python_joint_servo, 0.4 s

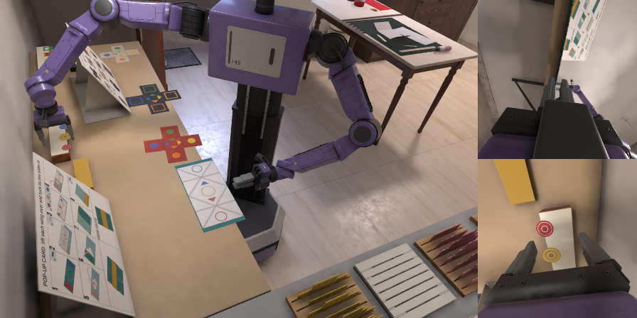R joints 114 70 21 66 105 63 -80, 435 -631 867, 0 1 -100, 68 -73 0, 84. L joints 37 43 66 95 -120 66 37, 350 39 801, 66 -75 0, 0 0 100, 13. Torso joints 826. Base. Camera 1204 221 1726, -72 -16 -68, -29 95 8
right.servo_j([1.991, 1.223, 0.374, 1.150, 1.824, 1.101, -1.390])
right.gripper.move(0.084)
left.servo_j([0.640, 0.744, 1.152, 1.662, -2.090, 1.159, 0.640])
left.gripper.move(0.013)
torso.move(0.826)
base.move(0.000, 0.000, 0.000)

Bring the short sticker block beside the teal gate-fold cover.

right.servo_j([1.944, 1.212, 0.397, 1.109, 1.861, 1.087, -1.395])
left.servo_j([0.639, 0.743, 1.152, 1.661, -2.090, 1.159, 0.640])
